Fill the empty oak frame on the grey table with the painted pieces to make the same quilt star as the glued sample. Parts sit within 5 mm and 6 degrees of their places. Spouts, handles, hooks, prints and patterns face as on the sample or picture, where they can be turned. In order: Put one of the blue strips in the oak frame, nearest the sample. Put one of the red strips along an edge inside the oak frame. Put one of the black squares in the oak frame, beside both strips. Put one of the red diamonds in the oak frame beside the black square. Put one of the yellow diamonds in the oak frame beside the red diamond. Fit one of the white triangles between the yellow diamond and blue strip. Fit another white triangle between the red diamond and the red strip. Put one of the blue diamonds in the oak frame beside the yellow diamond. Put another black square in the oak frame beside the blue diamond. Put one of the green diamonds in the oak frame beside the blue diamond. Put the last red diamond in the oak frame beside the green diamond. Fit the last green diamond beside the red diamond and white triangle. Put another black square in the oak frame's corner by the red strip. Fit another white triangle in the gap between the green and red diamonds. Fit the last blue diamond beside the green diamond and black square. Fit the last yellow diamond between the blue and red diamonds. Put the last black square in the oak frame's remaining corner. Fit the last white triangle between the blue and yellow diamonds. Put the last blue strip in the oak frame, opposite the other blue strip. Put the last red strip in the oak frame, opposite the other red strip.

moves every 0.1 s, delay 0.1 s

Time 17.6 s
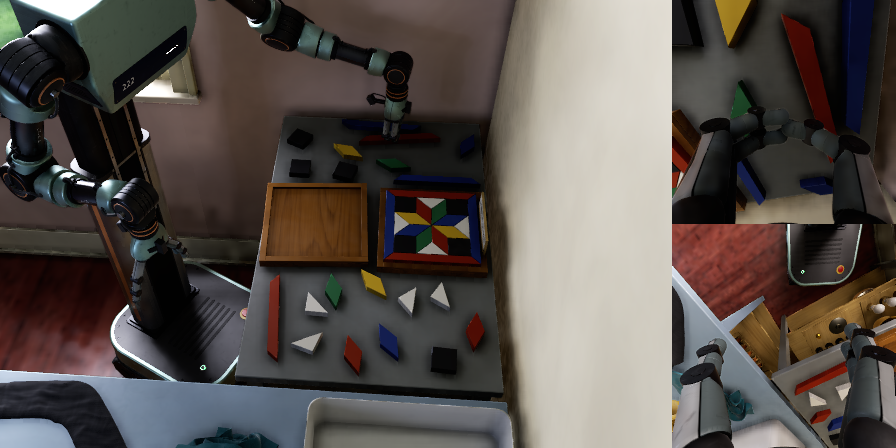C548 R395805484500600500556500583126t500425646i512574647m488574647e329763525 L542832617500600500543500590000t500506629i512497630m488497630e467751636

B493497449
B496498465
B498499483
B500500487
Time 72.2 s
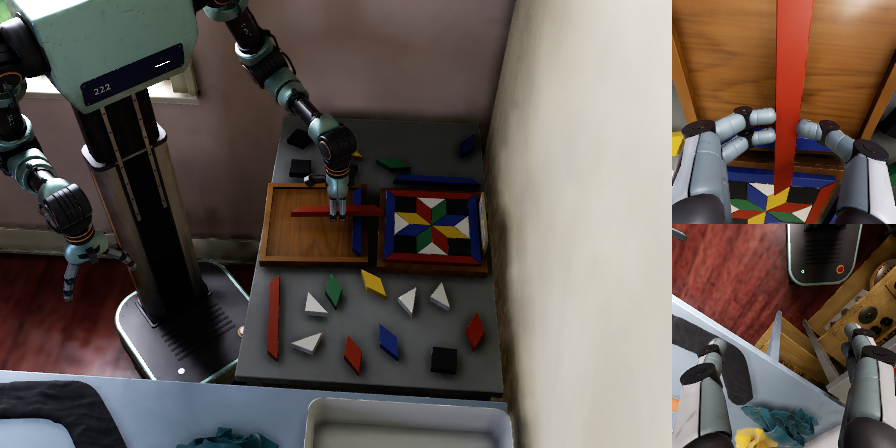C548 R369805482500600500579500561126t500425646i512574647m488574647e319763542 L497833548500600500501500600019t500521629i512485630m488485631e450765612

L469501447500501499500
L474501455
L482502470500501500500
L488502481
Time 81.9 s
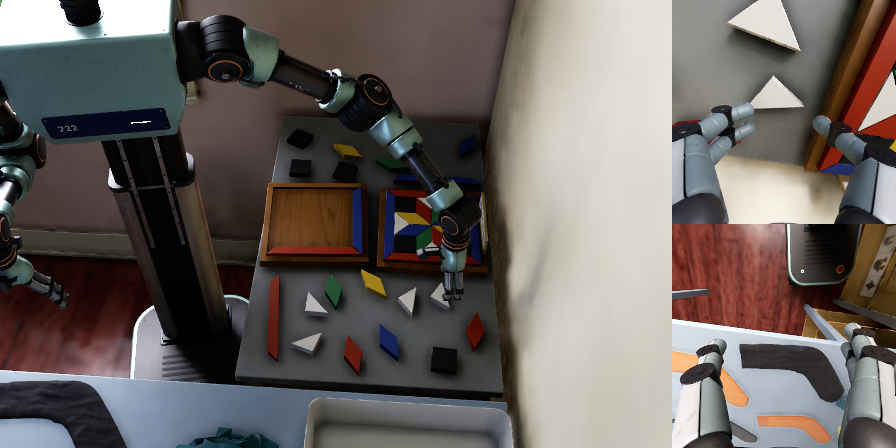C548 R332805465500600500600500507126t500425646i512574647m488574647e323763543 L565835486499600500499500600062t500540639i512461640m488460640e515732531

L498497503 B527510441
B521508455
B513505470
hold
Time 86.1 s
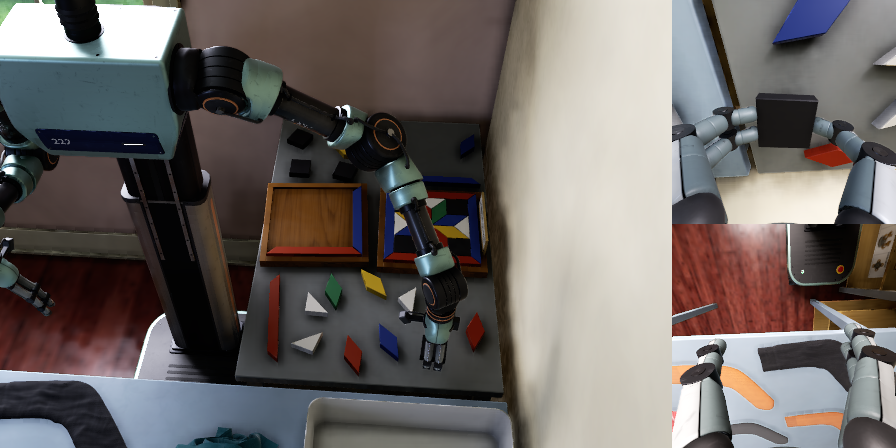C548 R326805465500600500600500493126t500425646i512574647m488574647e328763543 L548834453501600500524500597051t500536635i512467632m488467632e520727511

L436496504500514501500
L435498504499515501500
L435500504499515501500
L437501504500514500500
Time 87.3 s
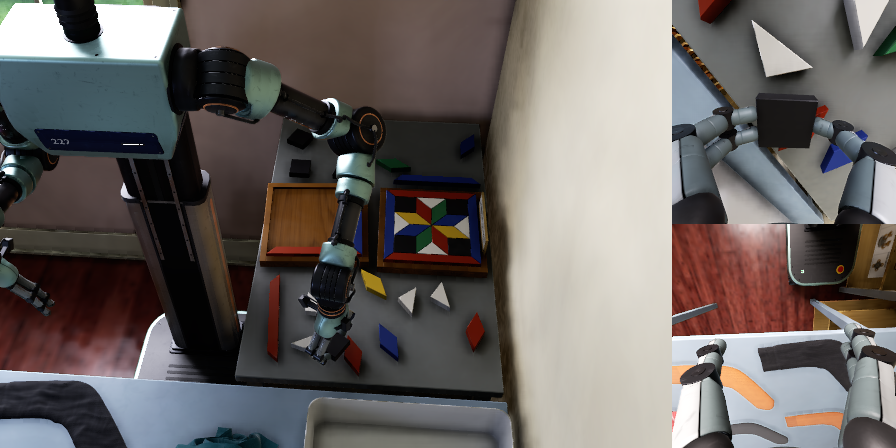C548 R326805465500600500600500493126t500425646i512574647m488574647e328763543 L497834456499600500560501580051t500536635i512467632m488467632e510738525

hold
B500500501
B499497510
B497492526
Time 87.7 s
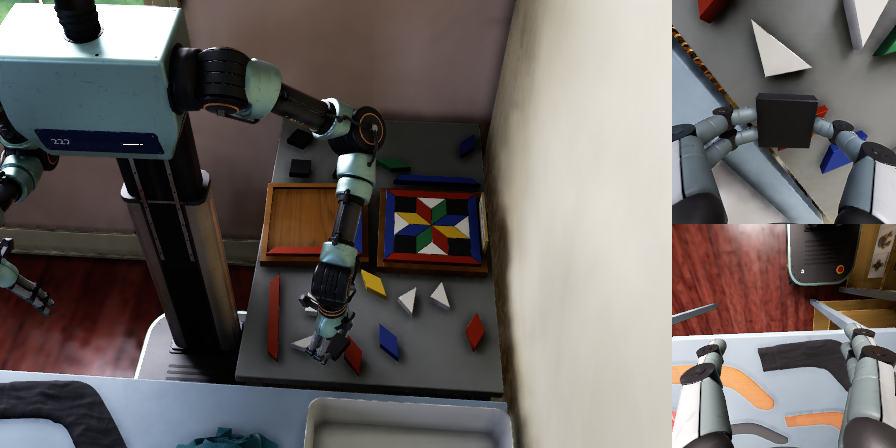C548 R326805465500600500600500494126t500425646i512574647m488574647e328763542 L497834457499600500560501580051t500536635i512467632m488467632e510738526

B495485544
L497498502500500499500 B493481558
B492478566
B492478566
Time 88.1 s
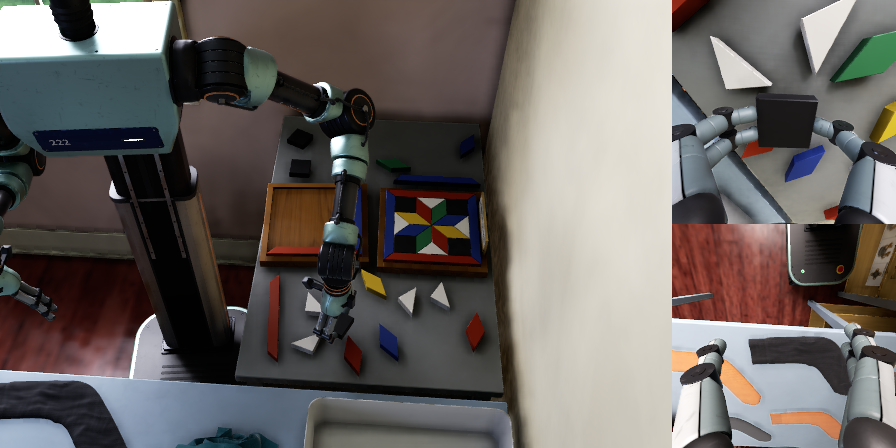C548 R329805459500600500600500509126t500425646i512574647m488574647e319763535 L499834476500600500547500588051t500536635i512467632m488467632e501738546

B494480561
L501500499 B495484550
B497490534
B498496516
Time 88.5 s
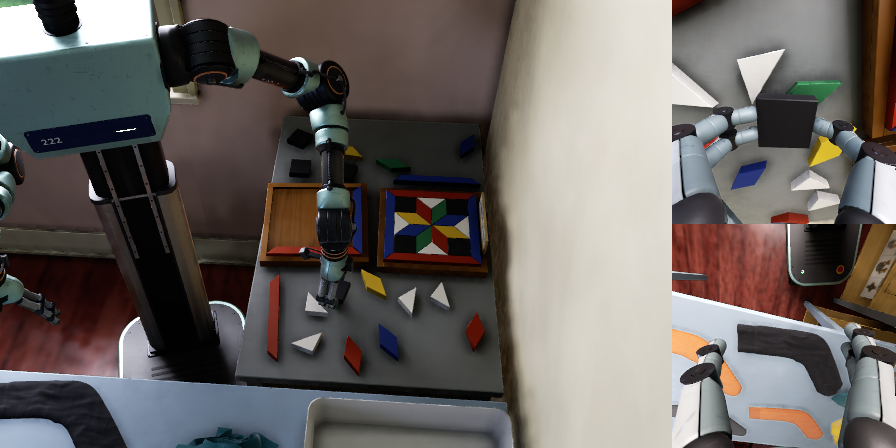C548 R333805453500600500597500523126t500425646i512574647m488574647e312763527 L498834495500600500534500594051t500536635i512467632m488467632e491738564

B499500514
B498501526
B496500545
B495499559
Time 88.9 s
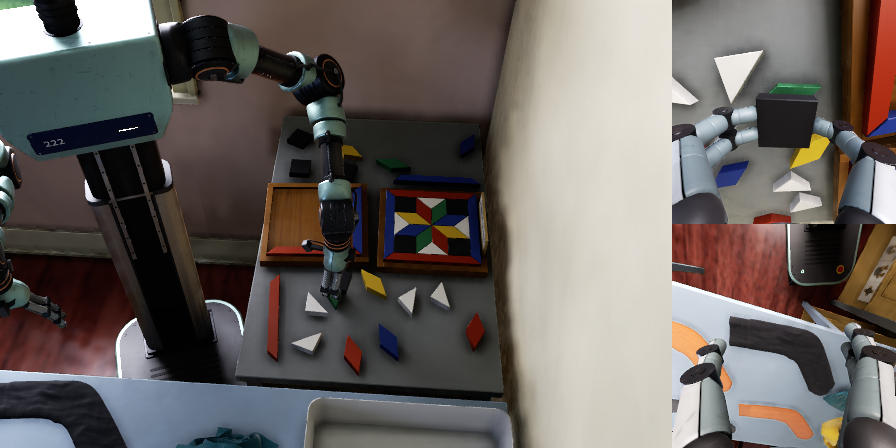C548 R339805450500600500595500530126t500425646i512574647m488574647e312763523 L501835504500600500527500596051t500536635i512467632m488467632e488738573

B494498567
B494499567
B494499561
B496499549
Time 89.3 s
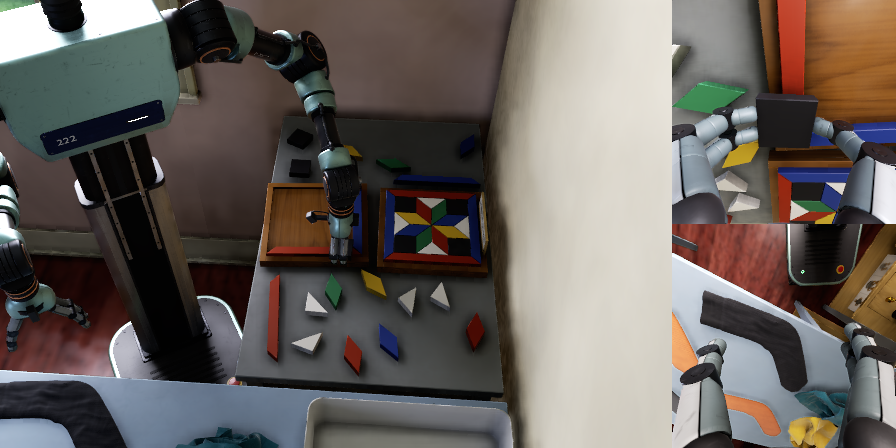C548 R353805447500600500588500547126t500425646i512574647m488574647e314763514 L502834530500600500509500600051t500536635i512467632m488467632e477738595

B497499533
B499500514
hold
hold
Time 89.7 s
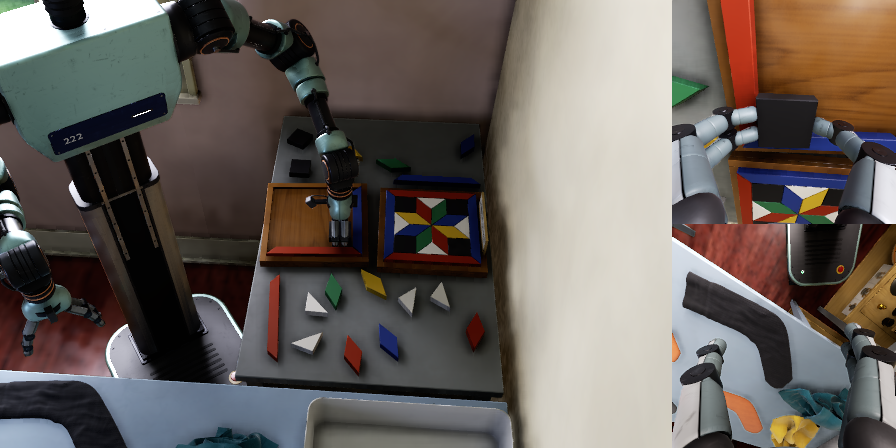C548 R358805447500600500585500552126t500425646i512574647m488574647e315763511 L502834538500600500503500600051t500536635i512467632m488467632e472738602

hold
hold
hold
hold
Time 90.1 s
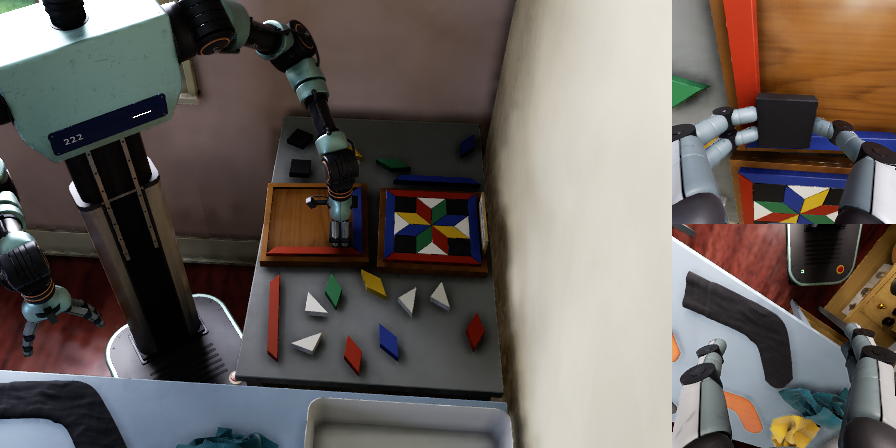C548 R358805446500600500585500552126t500425646i512574647m488574647e314763511 L502834538500600500503500600051t500536635i512467632m488467632e472738602

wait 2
L499500500
L499501500500499500500
L499503501498499500500
L499505501494499500500
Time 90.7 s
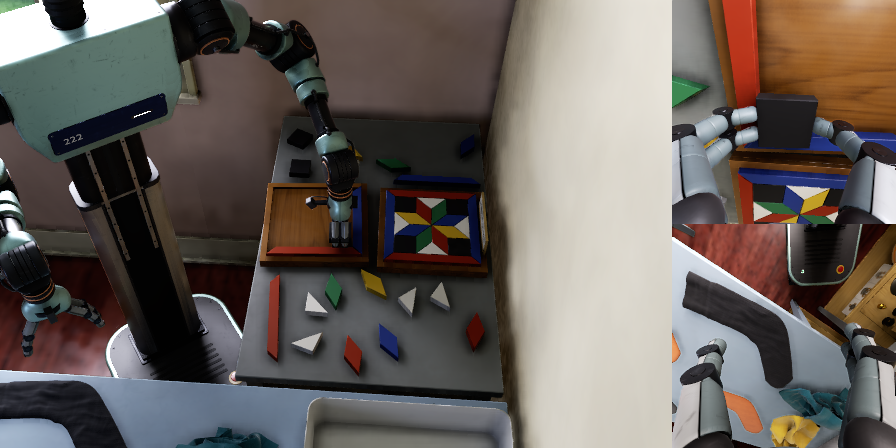C548 R357805446500600500585500552126t500425646i512574647m488574647e314763511 L502835538500600499502501600051t500536635i512467632m488467632e472738602

L499505502492500500500
L499505502491500500500
L499505502491500500500
L499505501492500500500
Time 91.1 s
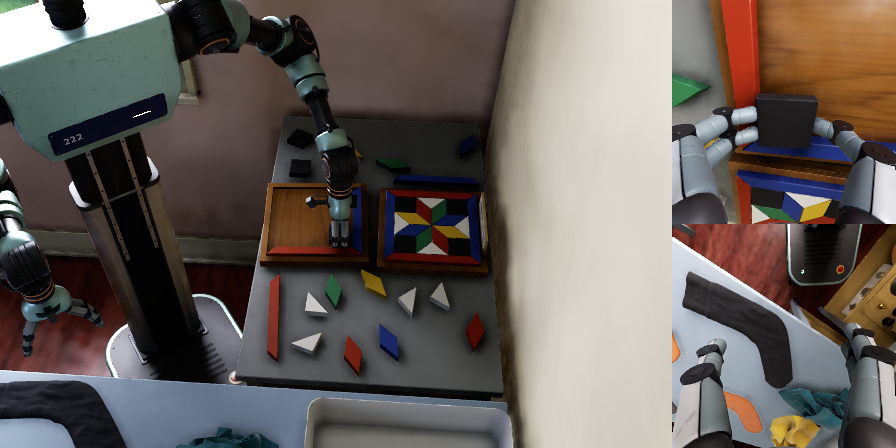C548 R357805446500600500585500552126t500425646i512574647m488574647e314763511 L502837538500599489501511599051t500536635i512467632m488467632e473735605

L499505500492500500500
L500504500494500500500
L502502498
L503500497
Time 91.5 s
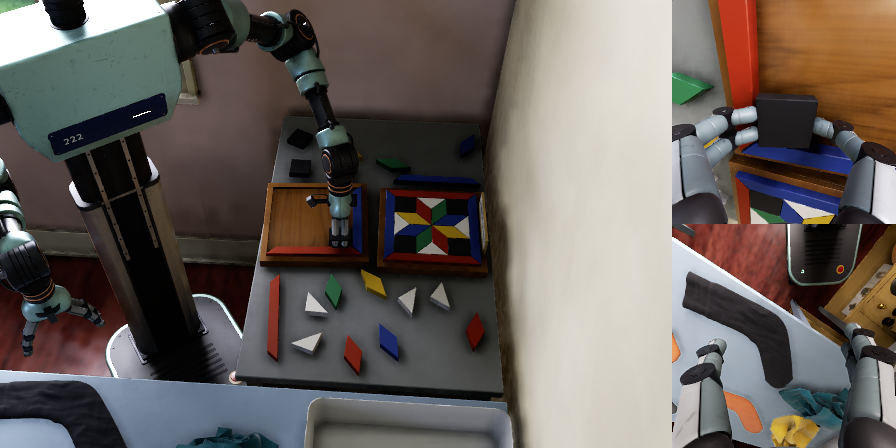C548 R357805446500600500585500552126t500425646i512574647m488574647e314763511 L502840538499598479501521598051t500536635i512467632m488467632e472734605

hold
hold
L499499500
hold
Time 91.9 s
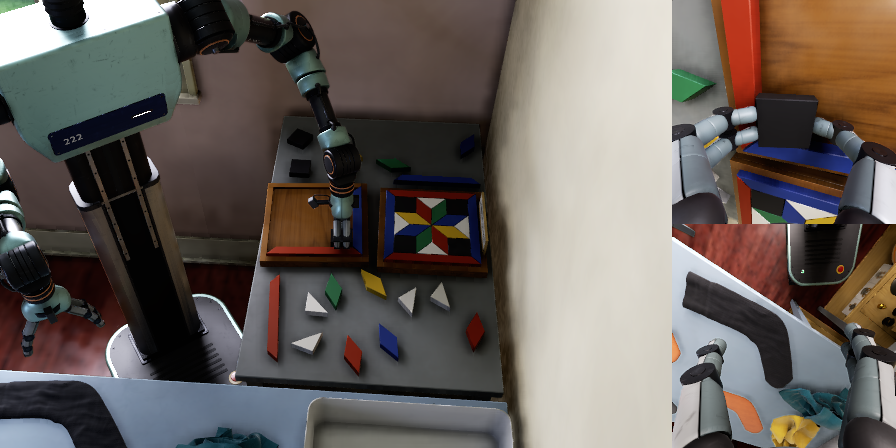C548 R357805446500600500585500552126t500425646i512574647m488574647e314763511 L503840538499598479502521598051t500536635i512467632m488467632e472734605

Lt500495498i500502500m500502500
Lt500499500i500501500m500501500
L499498500t500501502i500499502m500499502
L499497500t500503504i500498504m500498504
L499497500t500504506i500496506m500496506
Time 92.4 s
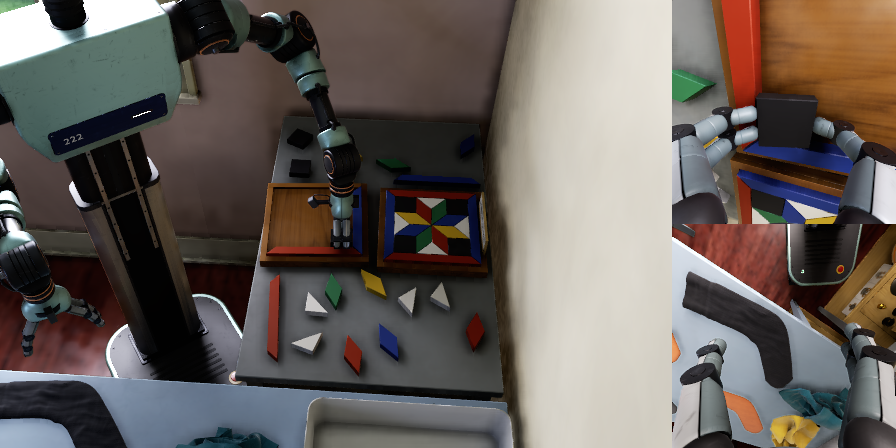C548 R357805446500600500585500552126t500425646i512574647m488574647e314763511 L503839538499598479502521598055t500538637i512466634m488466634e473734605

L499496500t500503504
L499495500t500501501i500498503m500498503
L500494500
L500492497500501499500
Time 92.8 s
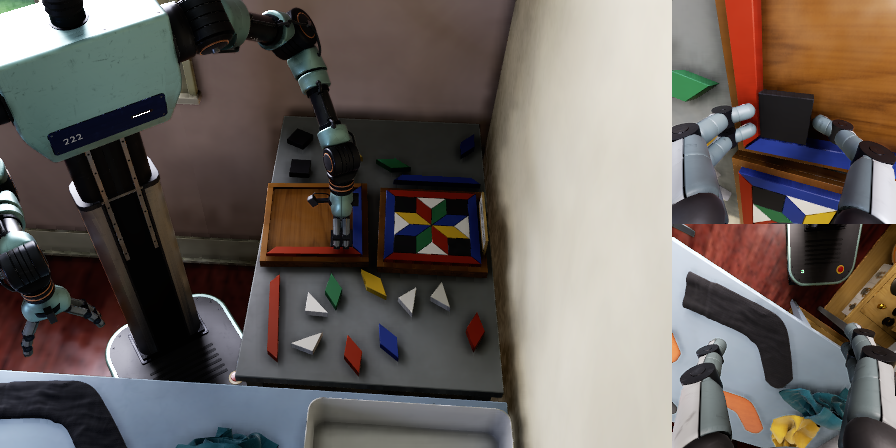C548 R357805446500600500585500552126t500425646i512574647m488574647e314763511 L503838538500598479502521598060t500540640i512462639m488462639e474732606

L500490492501503499500t500500499
L500489483502508498500
L502491468504514497500t500500499m500499500
L503495453506521496500t500499499
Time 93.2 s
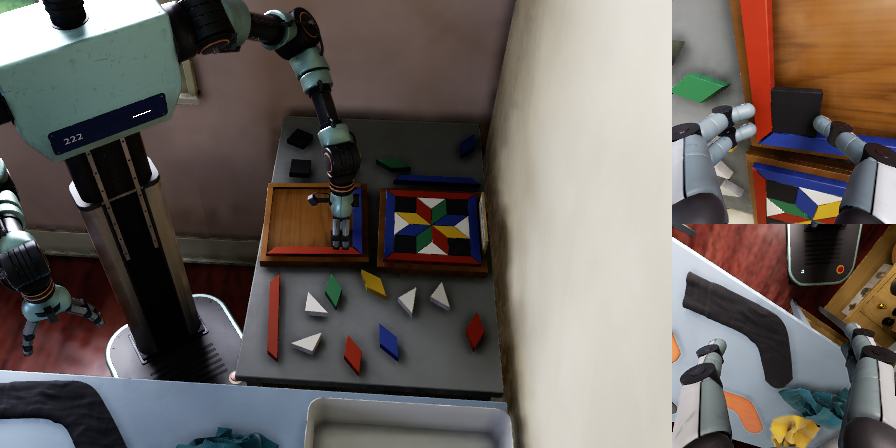C548 R357805447500600500585500552126t500425646i512574647m488574647e314763511 L503834530500599484516516597066t500545640i512462639m488462639e474735603

L505496437508527496500i500499500
L506497430509531497500t500493498
L506497426510533498500t500493498
L504498427509533498500t500498499
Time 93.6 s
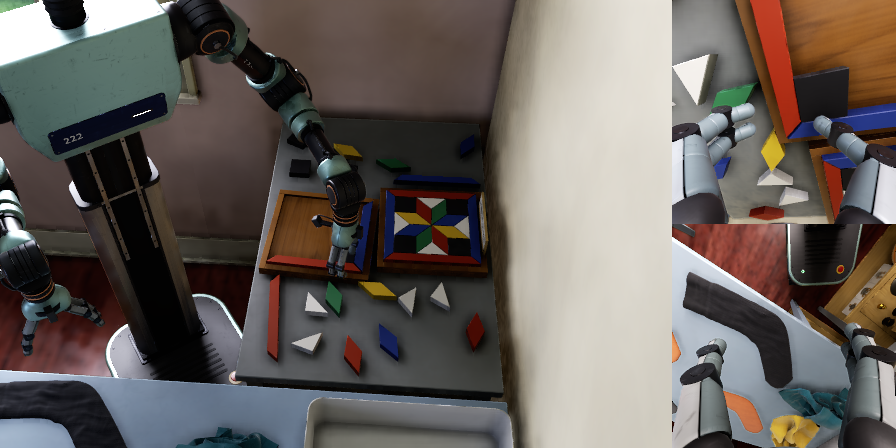C548 R357805446500600500585500552126t500425646i512574647m488574647e315763511 L506834506500600495551505586060t500539638i512462639m488462639e465759575

L503498429505533499500
L503499431502533499500t500501500
L504500433500533499500
L504501435499531499500
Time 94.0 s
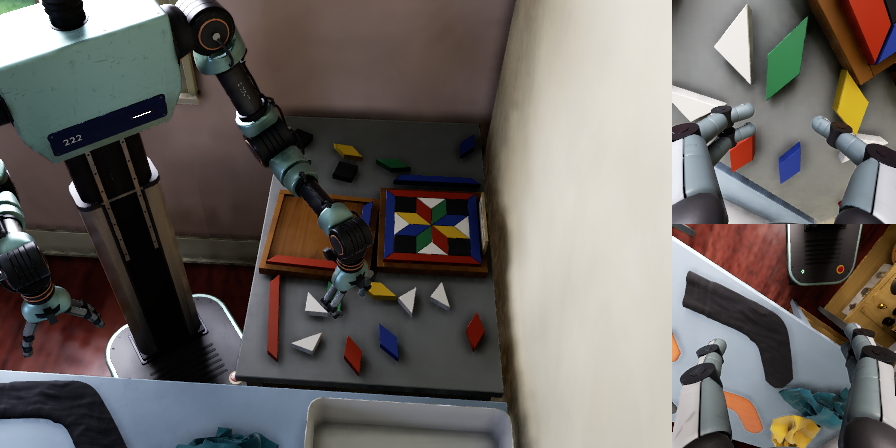C548 R357805446500600500585500552126t500425646i512574647m488574647e314763511 L507834478500600500584500554060t500539637i512462639m488462639e461764542

L505501442499528500500
L503503454500522500500
L502507470500515499500
L500508483499509499500
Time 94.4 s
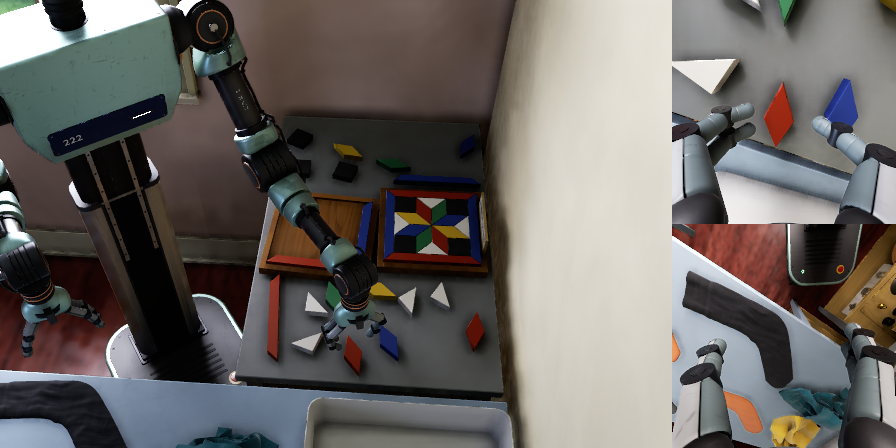C548 R357805446500600500585500552126t500425646i512574647m488574647e314763511 L508835458500600500597500525060t500539637i512462639m488462639e464758521

L500505494
L500501499500501500500
L500499501500500500500
hold
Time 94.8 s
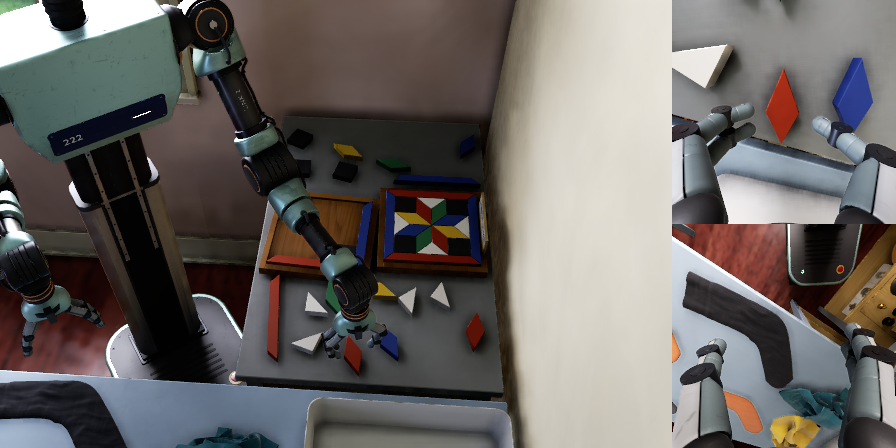C548 R357805446500600500585500552126t500425646i512574647m488574647e314763511 L509837456500600500598500521060t500539637i512462639m488462639e464756518

hold
L499499501
hold
hold
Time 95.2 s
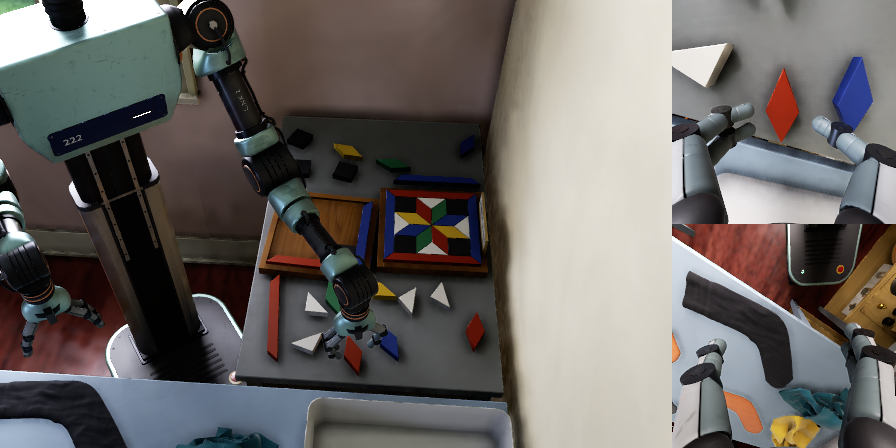C548 R357805446500600500585500552126t500425646i512574647m488574647e314763511 L509837456500600500598500521060t500539637i512462639m488462639e464757518

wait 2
L500500501
hold
L501499501
hold
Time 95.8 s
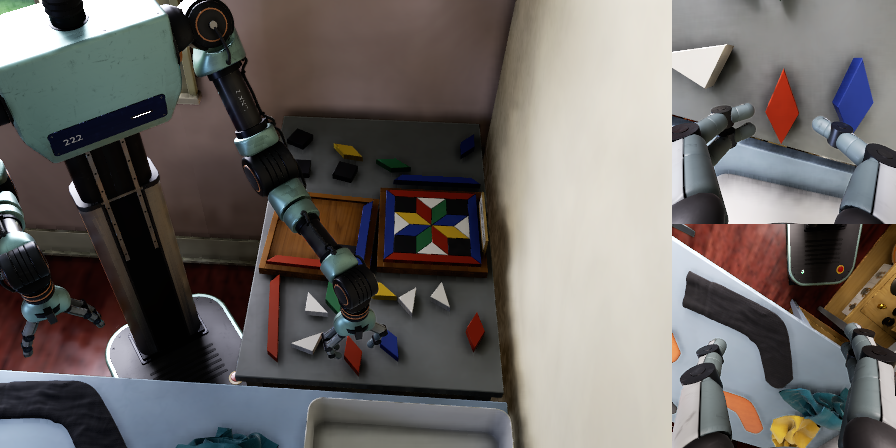C548 R357805446500600500585500552126t500425646i512574647m488574647e314763511 L509837456500600500598500521060t500539637i512462639m488462639e464757518

hold
L498497512501493499500
L497496524503486497500
L495495541506476495500
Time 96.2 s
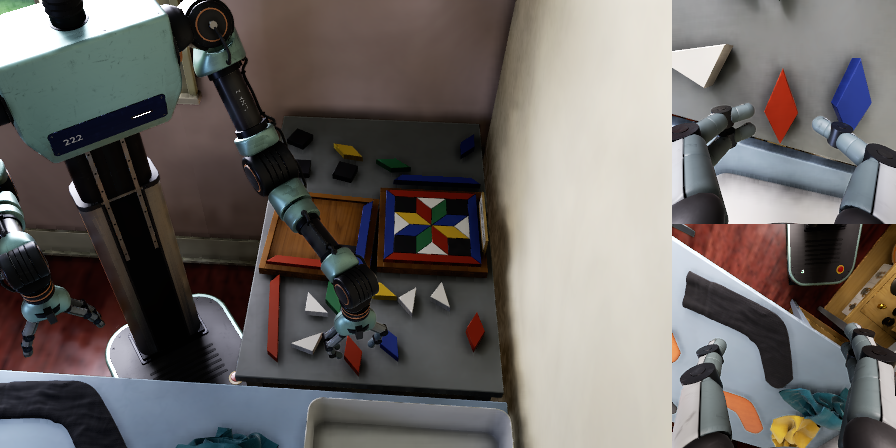C548 R357805446500600500585500552126t500425646i512574647m488574647e314763511 L509837458501600501596499527060t500539637i512462639m488462639e463759522

L495494551508470493500
L494494558508466492500
L494496559508464492500
L495498562509462492500
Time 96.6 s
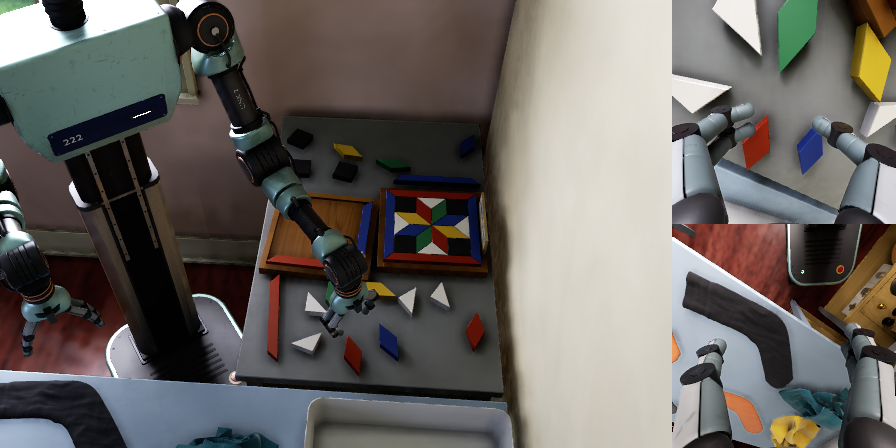C548 R357805446500600500585500552126t500425646i512574647m488574647e314763511 L507835479508599512576486563060t500539637i512462639m488462639e457765539

L495500560509463492500
L495502556509466493500
L495503551508469494500
L497502539506476495500
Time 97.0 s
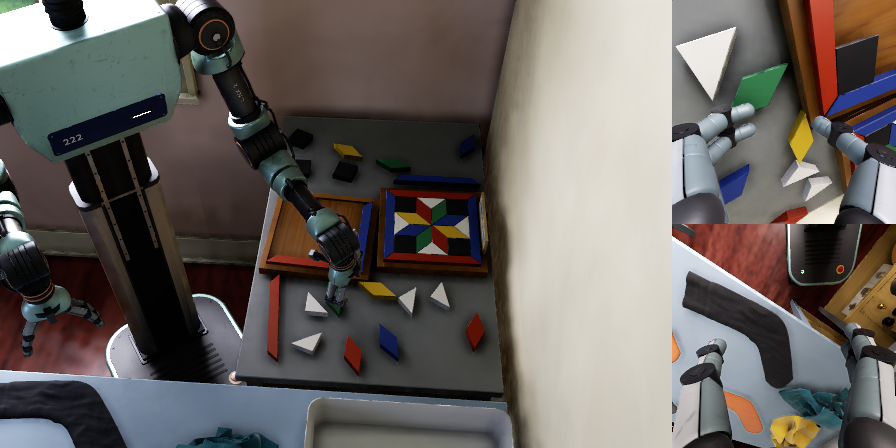C548 R357805446500600500585500552126t500425646i512574647m488574647e314763511 L505835503508596529535471589060t500539637i512462639m488462639e457766553

L498502528504483496500
L498505514502491498500
L498509506
L499509502
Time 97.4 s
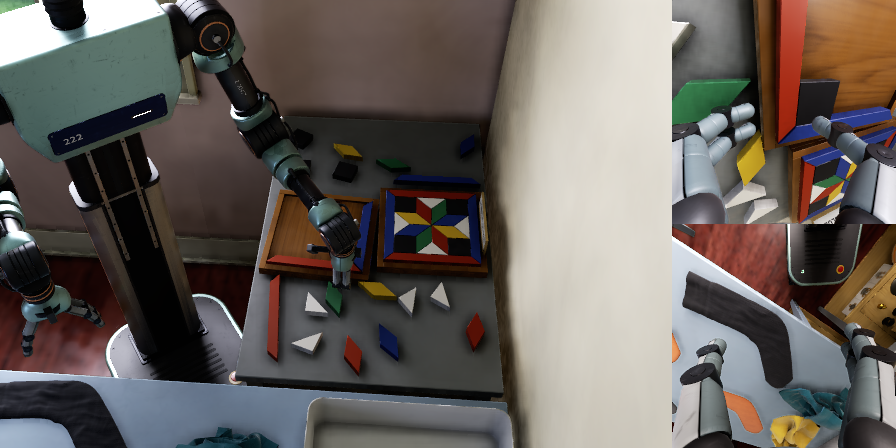C548 R357805446500600500585500552126t500425646i512574647m488574647e314763511 L505837513506594535514465593060t500539637i512462639m488462639e457766557

L500505503
L501502506500500500500
L500500509500499500500
L501499512500498500500
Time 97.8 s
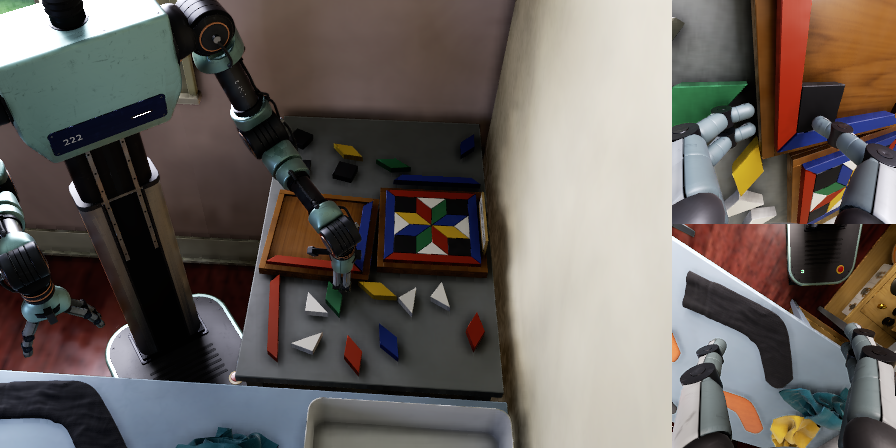C548 R357805446500600500585500552126t500425646i512574647m488574647e314763511 L505839515505594535514465593060t500539637i512462639m488462639e457766558

L501499513500497500500
L502499517500496500500i500502500m500502500
L502500520501495500500i500504500m500505500
L502500522501495500500i500505500m500506500
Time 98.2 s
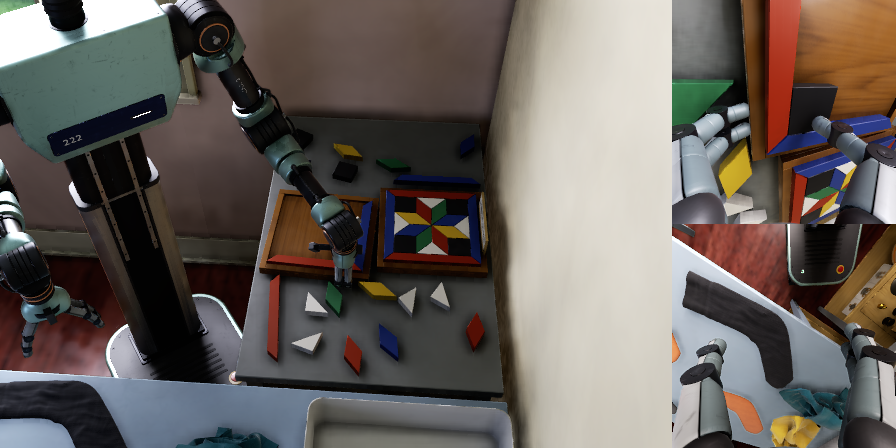C548 R357805446500600500585500552126t500425646i512574647m488574647e314763511 L505839519504594534510465593064t500539637i512458639m488458639e459764563

L501500520501495500500i500506500m500506500
L501500517501496500500i500506500m500507500
L500500513500497500500i500506500
L500498507m500506500
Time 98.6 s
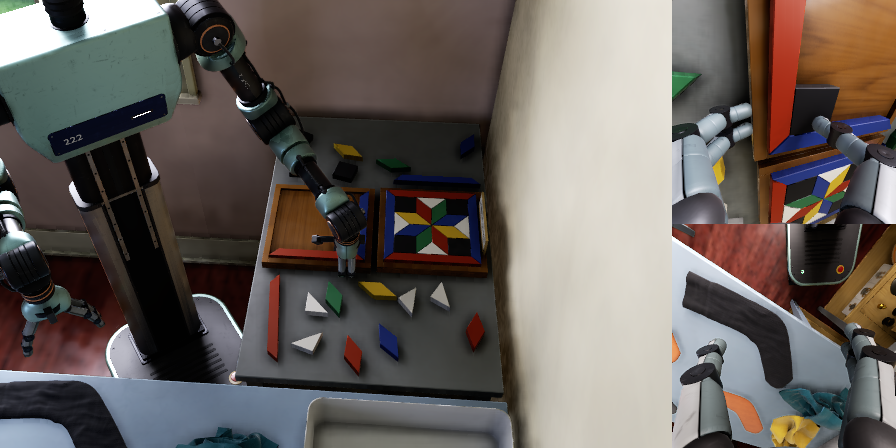C548 R357805446500600500585500552126t500425646i512574647m488574647e314763511 L506839525502594535504465594061t500539637i512461639m488460639e461763568

L499496502499500500500t500501501
L500492497493505501500m500505499
L501489492485511502500i500503499
L502488486477517503500i500499500m500499500
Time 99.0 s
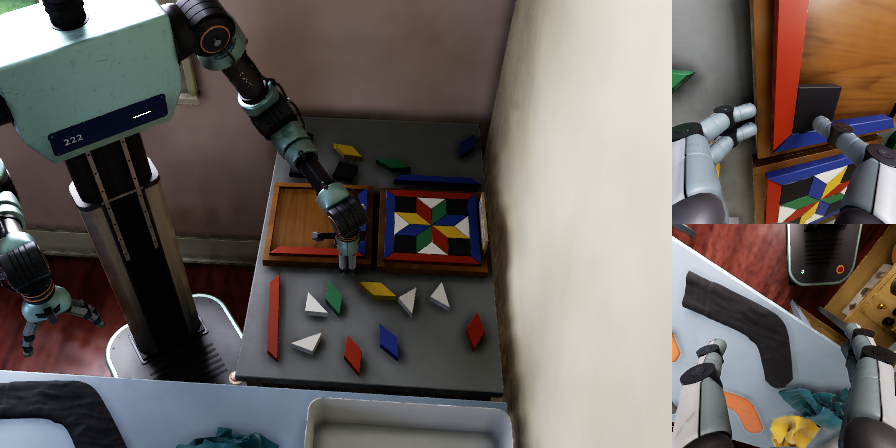C548 R358805446500600500585500552126t500425646i512574647m488574647e314763511 L507837525502596529507471596058t500540638i512464639m488465639e463760574

L502490482474518504500i500497500m500497500
L501494487481512504500m500496500
hold
L500499498
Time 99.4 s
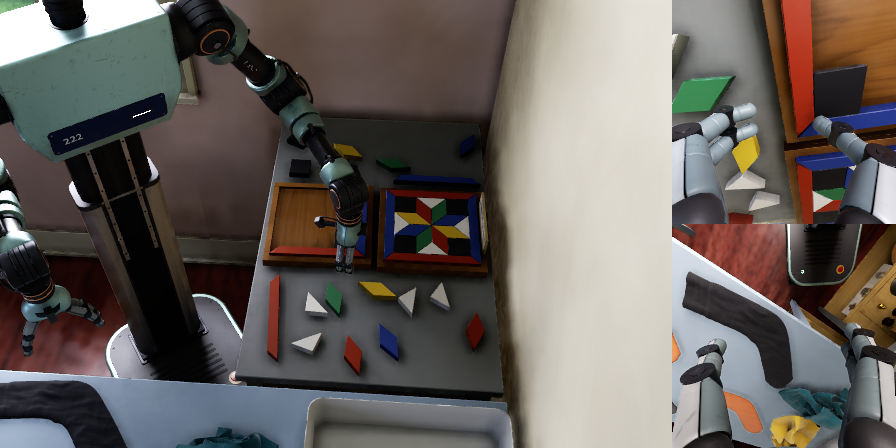C548 R358805447500600500585500552126t500425646i512574647m488574647e314763511 L507834519500600500527500596060t500540638i512463639m488463639e468754584

hold
hold
hold
L499500486500508500500t500495495i500504493m500505493
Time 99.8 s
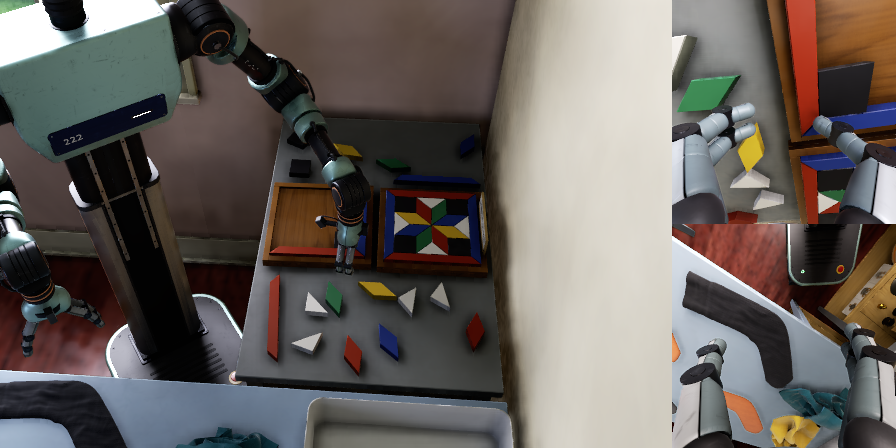C548 R357805446500600500585500552126t500425646i512574647m488574647e314763511 L507834518500600500527500596061t500540638i512462639m488462639e468754584

L500501469500516500500t500494492
L500502450500524499500i500504493m500505493
L501502438500530499500i500502496
L501501431500534500500
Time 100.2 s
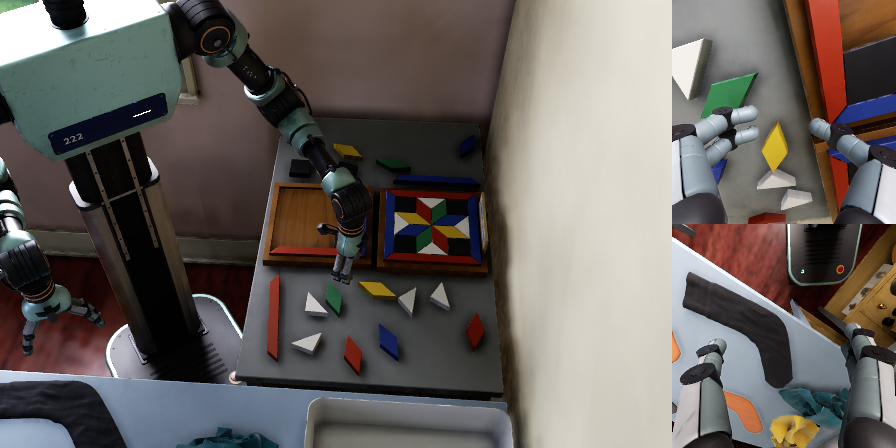C548 R358805446500600500585500552126t500425646i512574647m488574647e315763511 L508836500500600500555500583049t500534631i512467631m488468631e464762565

L501499432500534500500t500499500i500501500
L501499433500534499500t500501504i500502499m500502499
L501500433500534499500t500501502i500500501m500499500
L500502441500530500500t500499500i500501500m500501500
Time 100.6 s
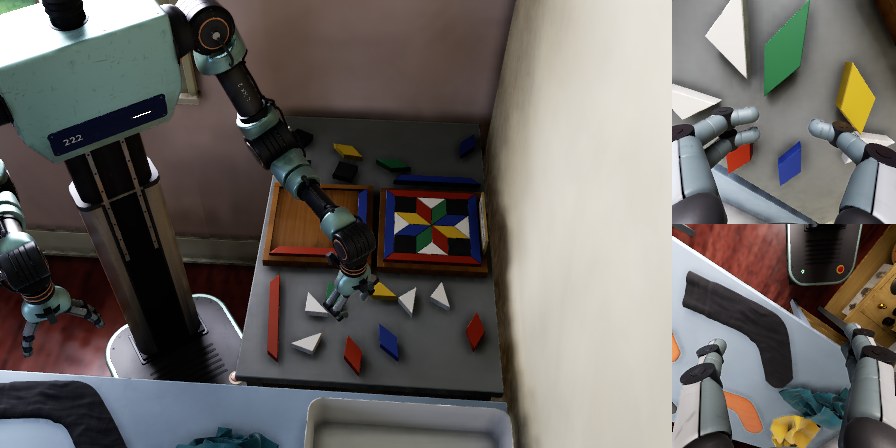C548 R358805446500600500585500552126t500425646i512574647m488574647e314763511 L509836476500600500585500553048t500534632i512469630m488469630e462763535

L500503451500525500500t500499497i500499500m500499500
L500506466499518499500
L500508479499511499500
L500507492500505500500t500500499
